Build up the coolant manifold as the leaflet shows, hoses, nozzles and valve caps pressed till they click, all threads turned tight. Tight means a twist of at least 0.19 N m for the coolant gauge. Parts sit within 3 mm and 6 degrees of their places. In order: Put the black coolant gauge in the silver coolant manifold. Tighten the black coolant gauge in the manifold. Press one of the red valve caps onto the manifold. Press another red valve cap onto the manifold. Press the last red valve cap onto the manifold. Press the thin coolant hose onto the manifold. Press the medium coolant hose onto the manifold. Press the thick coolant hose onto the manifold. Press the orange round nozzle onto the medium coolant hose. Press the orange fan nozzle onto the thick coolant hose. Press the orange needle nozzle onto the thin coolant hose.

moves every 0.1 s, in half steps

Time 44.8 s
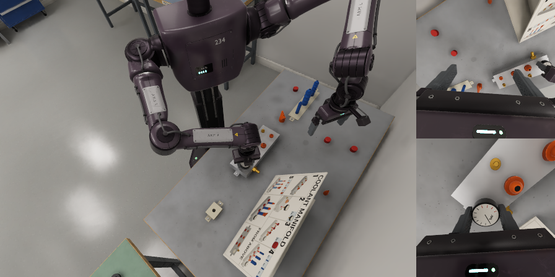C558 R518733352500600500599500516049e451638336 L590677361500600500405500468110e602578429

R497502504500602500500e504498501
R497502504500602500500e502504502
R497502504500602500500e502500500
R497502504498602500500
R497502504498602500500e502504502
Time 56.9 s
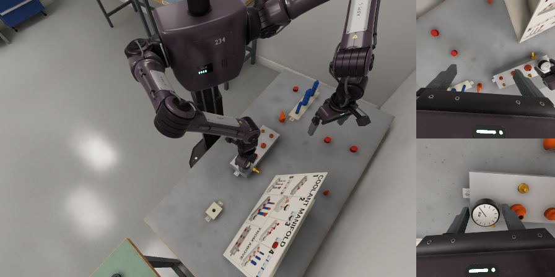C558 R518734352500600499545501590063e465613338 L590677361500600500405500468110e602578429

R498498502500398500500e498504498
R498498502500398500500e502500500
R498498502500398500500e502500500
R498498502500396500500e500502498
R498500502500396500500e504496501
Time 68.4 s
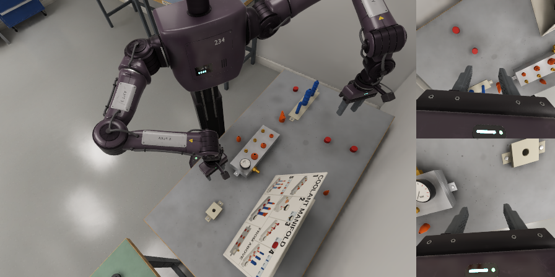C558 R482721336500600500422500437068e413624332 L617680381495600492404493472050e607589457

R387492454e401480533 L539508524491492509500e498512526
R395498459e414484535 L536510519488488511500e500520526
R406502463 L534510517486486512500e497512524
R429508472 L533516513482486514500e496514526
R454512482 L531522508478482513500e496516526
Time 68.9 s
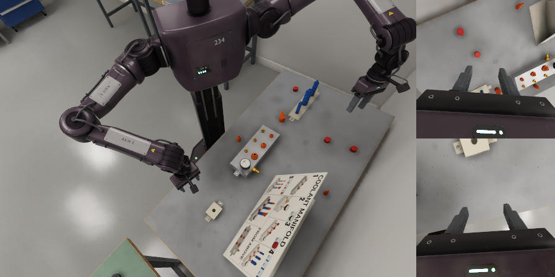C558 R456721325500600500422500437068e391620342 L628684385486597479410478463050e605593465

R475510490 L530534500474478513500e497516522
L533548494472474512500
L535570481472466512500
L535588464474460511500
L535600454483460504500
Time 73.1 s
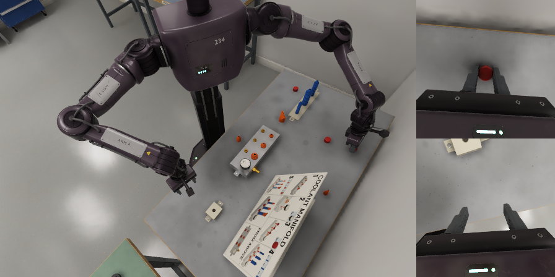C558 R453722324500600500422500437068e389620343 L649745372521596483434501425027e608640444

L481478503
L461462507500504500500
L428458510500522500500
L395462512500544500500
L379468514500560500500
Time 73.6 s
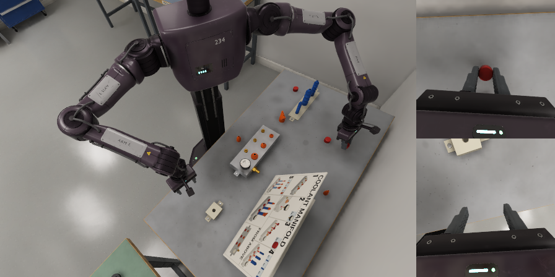C558 R453722324500600500422500437068e389620343 L634737373518596479422501437027e610632452

L373474513500570500500
L373476513500578502500
L373476513500584502500
L373476515500590500500
L373478517500594500500
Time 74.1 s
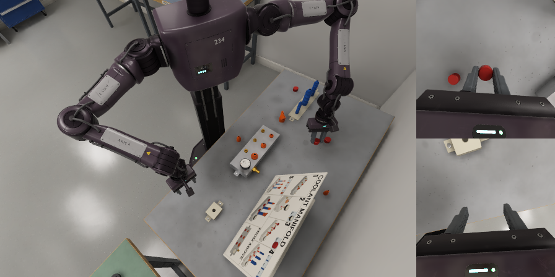C558 R453722324500600500422500437068e389620343 L599730377499596473400501509027e610623459

L370478518500594502500
L372476519500594500500
L374476519500592500500
L376476517502588500500e502544460
L376478519502580500500
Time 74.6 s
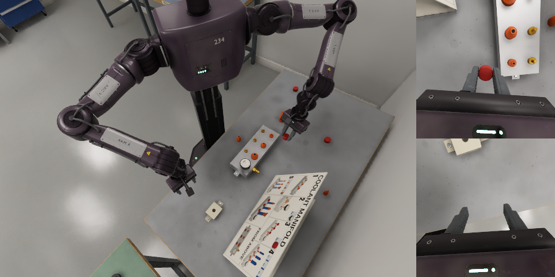C558 R453722324500600500422500437068e389620343 L564724382478596484444501583027e610628454

L378480519500574500500
L388486519500564500500
L403490517500552500500
L426498512500528500500
L450506509502508500500
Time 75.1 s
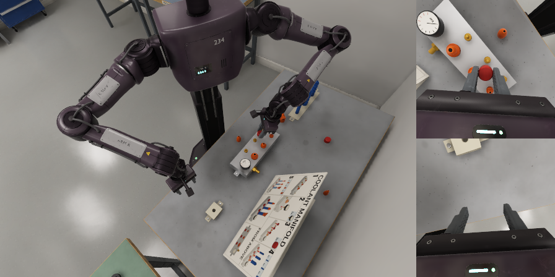C558 R453722324500600500422500437068e389620343 L536721386473596498494501600027e607644438

L477506505
L494502503500500500500
hold
hold
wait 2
L502500502
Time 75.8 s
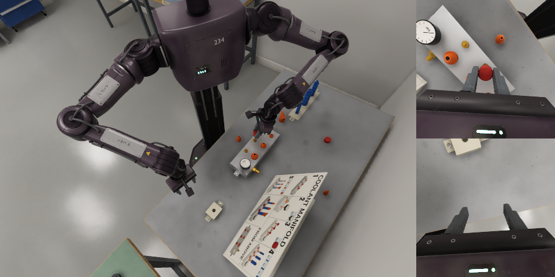C558 R453722324500600500422500437068e389620343 L533722386473596498495500600027e605646436

L502502502
hold
hold
hold
L500516502
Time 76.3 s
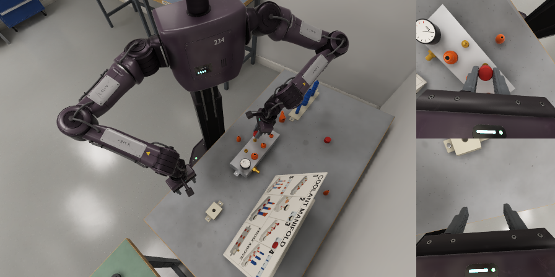C558 R453722324500600500422500437068e389620343 L533723386473596498495500600027e605646436

L498532502
L497534504
L498528502
L500522502
L499518504
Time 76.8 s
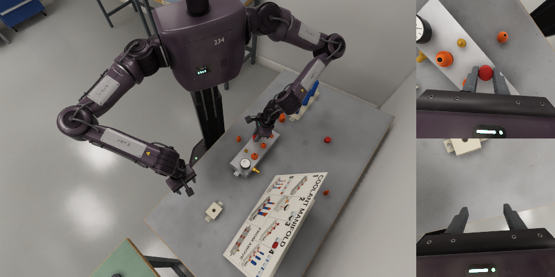C558 R453722324500600500422500437068e389620343 L533731386473596499495500600027e604649437

L500516502
L502516502
L502516502
L502514502500500498500
L502512502
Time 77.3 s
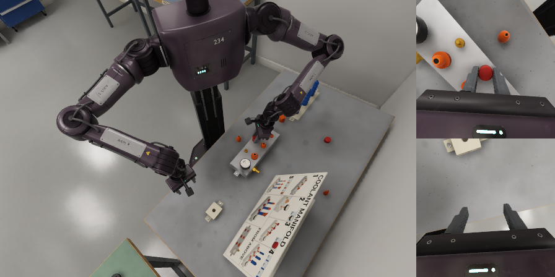C558 R453722324500600500422500437068e389620343 L532734386473596498495500600027e603650437

hold
L502506502
L502502502
L502500502
hold
hold
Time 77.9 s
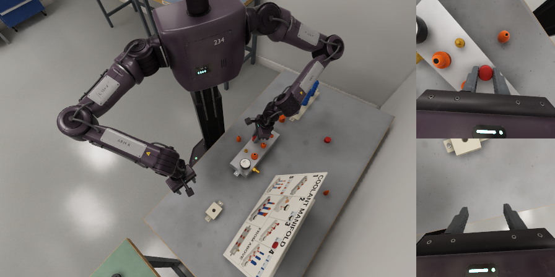C558 R453722324500600500422500437068e389621343 L532734386473596498495500600027e603650437

L502500502500500500519
hold
hold
hold
hold
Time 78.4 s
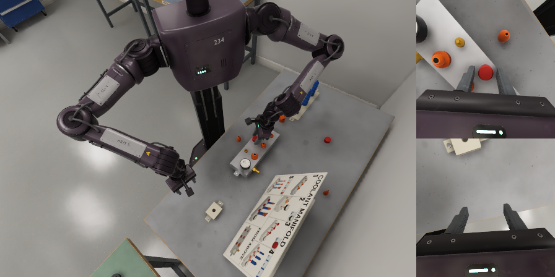C558 R453722324500600500422500437068e389620343 L533734386473596498495500600046e604650437

hold
L504486503
L514462502
L546454500500500498504
L591468502501500494500
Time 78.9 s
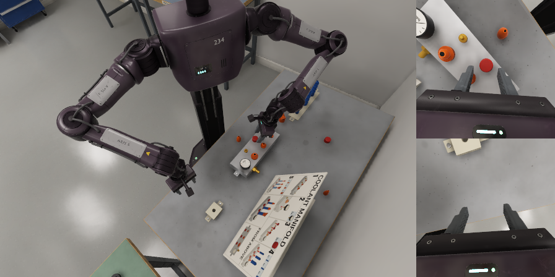C558 R453722324500600500422500437068e389620343 L538728386474596498495500600046e606645439

L623484503499500492500
L633494502499500490500
L633496500502500488500
L633498500502500486500
L633500500500500484500
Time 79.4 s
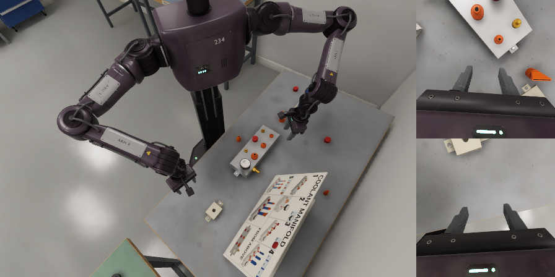C558 R453722324500600500422500437068e389620343 L574725386484599499495500600050e610630451

L633498500500500484500
L633500500500500486500
L631506502500500486500
L625514503502500486500
L611524501501498490500
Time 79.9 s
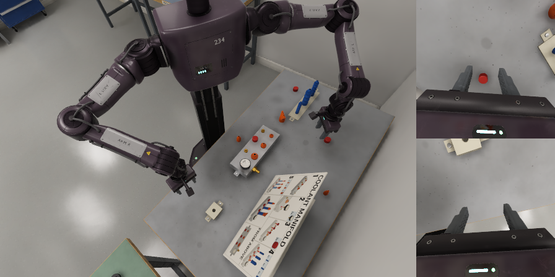C558 R453722324500600500422500437068e389620343 L607727386496600500495500600050e611627453

L585534500499498492500
L548540501
L520532503
hold
hold
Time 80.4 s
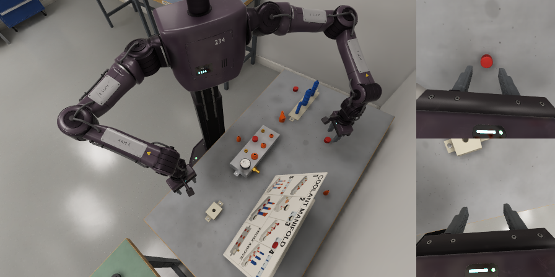C558 R453722324500600500422500437068e389620343 L624735386500600500494500600050e610631450

L496498501
hold
hold
hold
L496498499
hold
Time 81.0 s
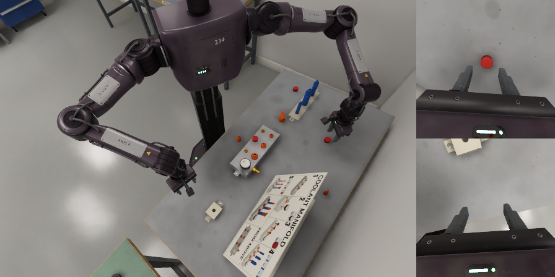C558 R453722324500600500422500437068e389620343 L624735386500600500494500600050e610631450

hold
hold
L495524503500502500500e500508486
L491550505
L492550503
L495538505
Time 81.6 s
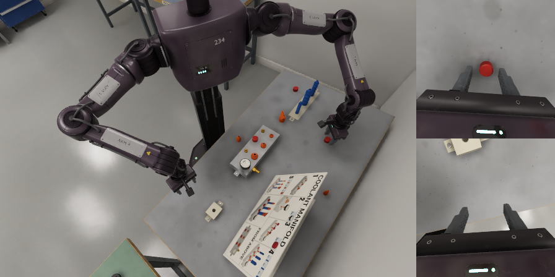C558 R453722324500600500422500437068e389621343 L623744386500600500495500600050e610634448

L497520504500500500500
hold
hold
L498498502500500500465
hold
hold
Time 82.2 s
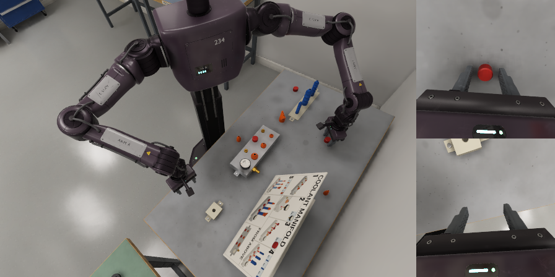C558 R453722324500600500422500437068e389620343 L623747386500600500495500600050e610635447

hold
hold
hold
hold
hold
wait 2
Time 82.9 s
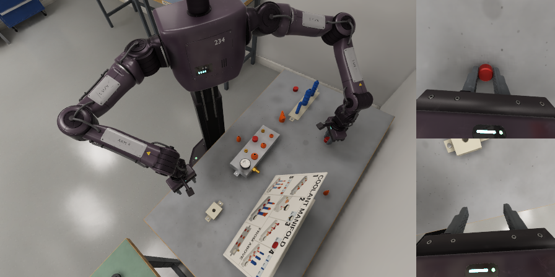C558 R453722324500600500422500437068e389621343 L623747386500600500495500600027e610635447

L488470500
L472442498
L436436493500504500500
L401444488500506500500
L381454486500508500500
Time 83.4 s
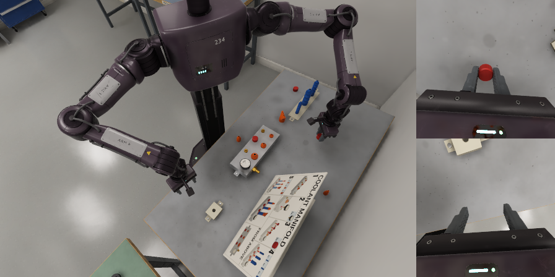C558 R453722324500600500422500437068e389621343 L609734385500600500497500600027e610630450

L375468485502510500500
L371476484502510500500
L371480482500510500500
L373480484500512502500e490538442
L371480484500512502500e489528422
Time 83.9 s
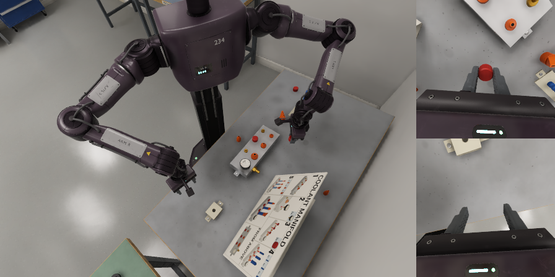C558 R453722324500600500422500437068e389621343 L574727380500600500507500600027e609637441

L371480484500512500500e485516401
L373480484500510500500e478504384
L371482484500510500500e467494370
L373484484500510500500e452486364
L383486488500508500500e439476368
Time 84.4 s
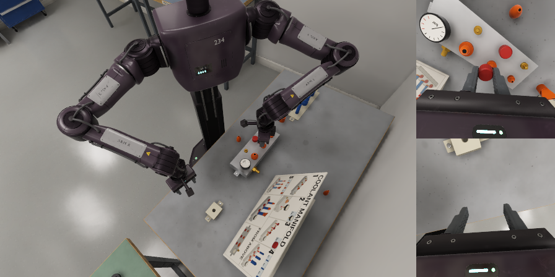C558 R453722323500600500422500437068e389620343 L536722374500600500518500598027e601638409

L396492490500506500500e435472386
L420500493e441476415
L448508497e457482446
L476508501
hold
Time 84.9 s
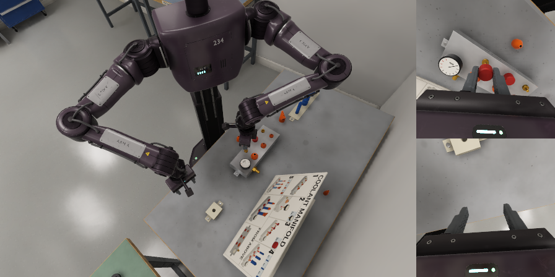C558 R452723323500600500422500437068e389621343 L520723372500600500520500598027e588633388

L502498502
hold
hold
hold
L502500502
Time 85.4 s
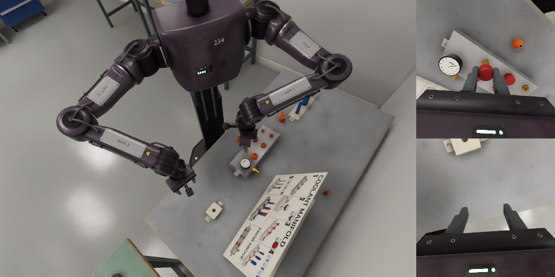C558 R453722324500600500422500437068e389621343 L520723372500600500520500598027e588633388

L503500505
hold
hold
hold
L502516500e497494495
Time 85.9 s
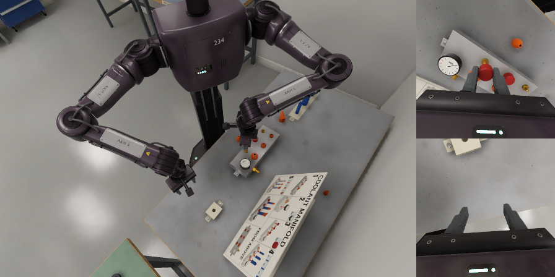C558 R453722324500600500422500437068e389621343 L520723372500600500520500598027e588633389

L504532499e493490491
L504536499e497500495
L504530501
L501522504
L501518504500500500500
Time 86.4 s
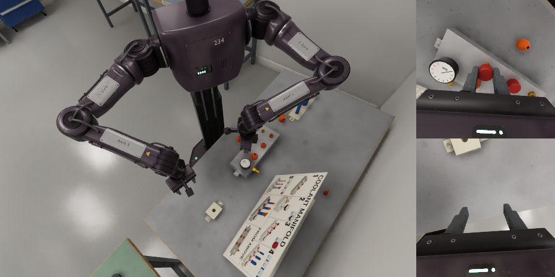C558 R453722324500600500422500437068e389621343 L521732372500600500520500598027e587634388

L501516504
L502514502
L502516502
L502514502
L502512502
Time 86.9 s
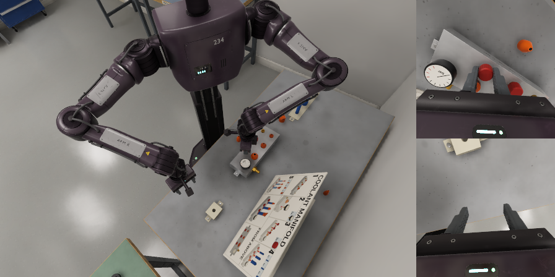C558 R452722324500600500422500437068e389620343 L521735372500600500520500598027e586635388

hold
L502508502
L502502502
hold
hold
hold
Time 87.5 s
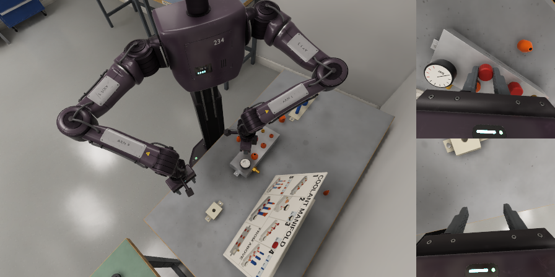C558 R453722324500600500422500437068e389621343 L521735372500600500520500598027e586635388

hold
L502500502
L502500502500500500519
hold
hold
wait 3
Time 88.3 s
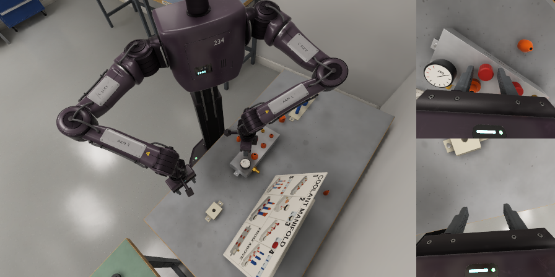C558 R453722323500600500422500437068e389621343 L521735372500600500520500598046e586635388

L501494504
L504474503
L512454504500500500504
L549456509
L589466512
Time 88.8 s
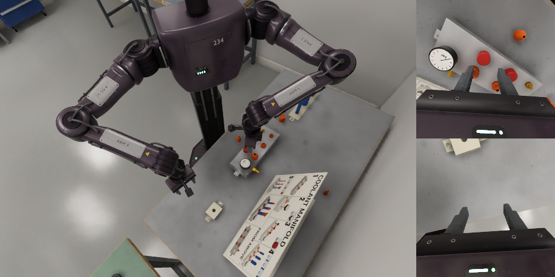C558 R452723323500600500422500437068e389620343 L528726373500600500520500598050e591631391

L611476515e573458583
L617482516e564462592
L615484514e557466599
L613488516
L613490514
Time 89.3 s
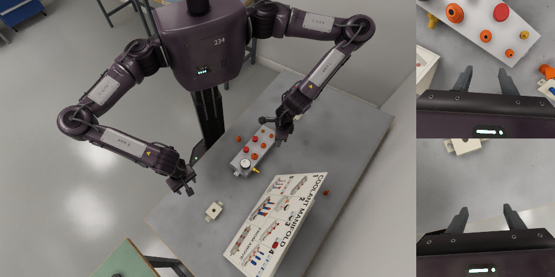C558 R453722324500600500422500437068e389620343 L560722376500600500520500598050e609621418

L611492513
L601494512
L587498512
L565506509
L542512506
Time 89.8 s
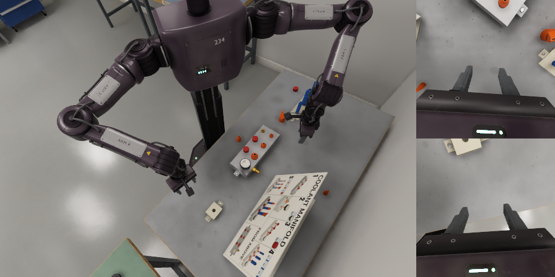C558 R453722324500600500422500437068e389620343 L583722379500600500520500598050e612618438

L520508505
hold
hold
hold
hold
hold
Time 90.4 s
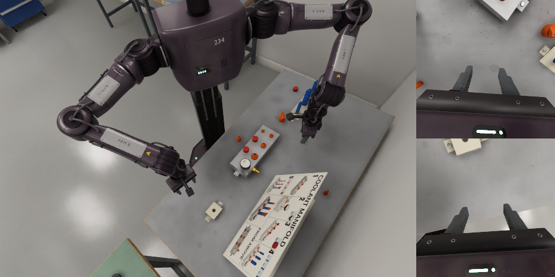C558 R453722324500600500422500437068e389620343 L586723379500600500520500598050e613619439

hold
L496498501
hold
hold
hold
B499498503
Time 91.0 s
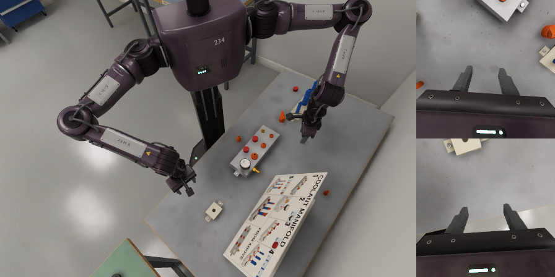C558 R453722324500600500422500437068e389620343 L585723379500600500520500598050e613619439

B497494513
B495487528
B493480542
B491474554
B489469562
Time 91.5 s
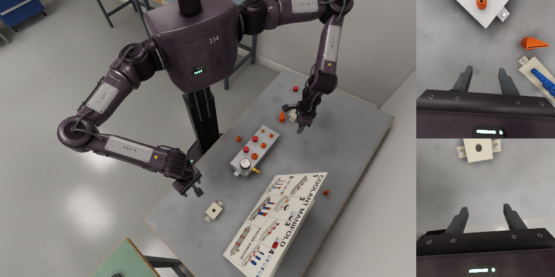C558 R460722321500600500433500426068e392620333 L582723396500600500506500600050e603619455

B488466568
B488466571
L500500500 B488466570
B489468566
B490472559
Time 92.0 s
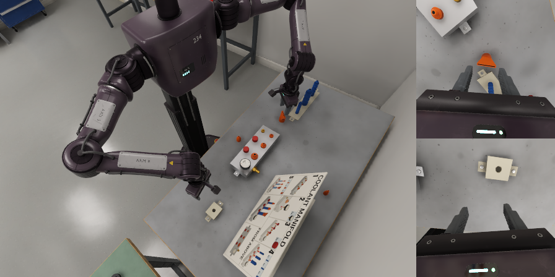C558 R471722319500600500454500411068e404620312 L570723423500600500479500598050e574619486

B491476550
B493482538
B496489524
hold
hold
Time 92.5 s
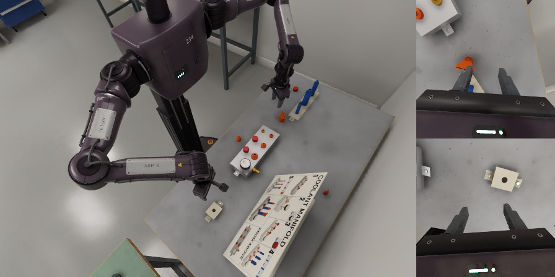C558 R476722319500600500463500407068e412621304 L564723432500600500470500595050e559619497

hold
hold
hold
hold
hold
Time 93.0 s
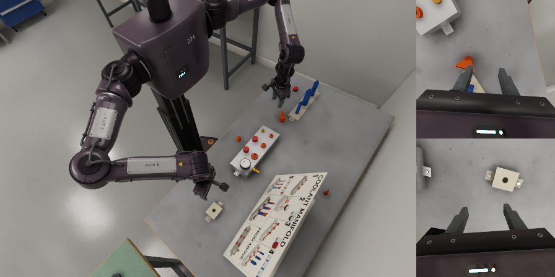C558 R476722319500600500463500407068e411620304 L564723432500600500470500595050e559619498

hold
hold
hold
L515502520
L535506541
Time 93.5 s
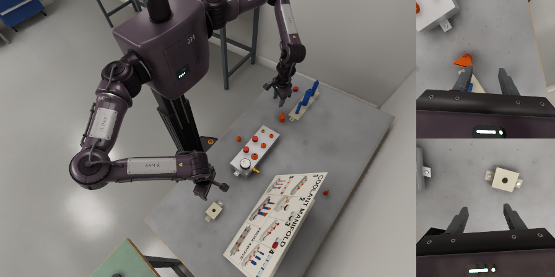C558 R476722319500600500463500407068e411620304 L567723435500600500470500595050e559619499

L552512562
L566514578
L575514585500498500500
L577516583
L575518585
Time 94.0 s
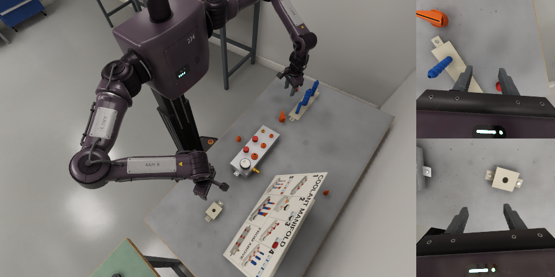C558 R476722319500600500463500407068e411620304 L587728457499600500469500595050e552618508

L573518583
L567518574
L554520562
L538520546
L524520530
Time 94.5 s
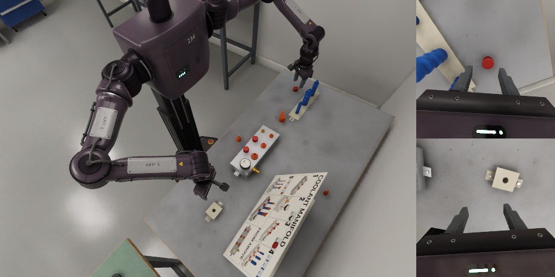C558 R476722319500600500463500407068e411620304 L602734474499600500469500595050e553619508

L510510514
hold
L498498500
hold
L496502499
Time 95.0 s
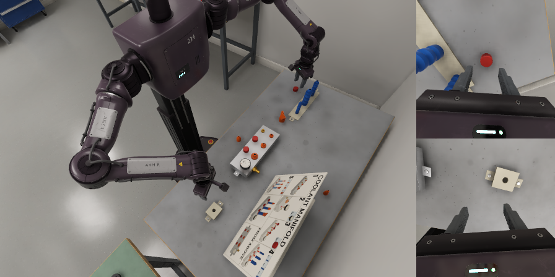C558 R476722319500600500463500407068e411620304 L603735475500600500469500595050e553620507

L490524499498498498500e512504488
L484546498
L488548498
L492540501
L494522499
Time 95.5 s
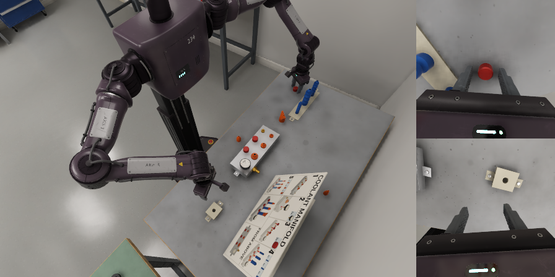C558 R476722319500600500463500407068e411621304 L601746475500600500468500595050e556623503

L496504499500500500500
hold
L498496500500500500465
hold
hold
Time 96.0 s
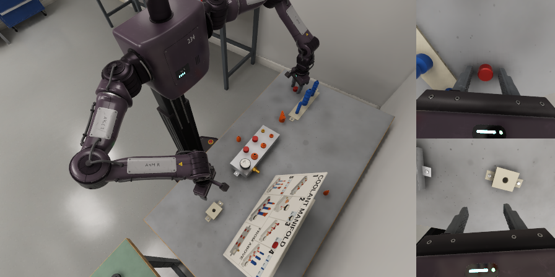C558 R476722319500600500463500407068e411621304 L601747475500600500468500595044e556623502

hold
L496498499
hold
hold
hold
L494470497
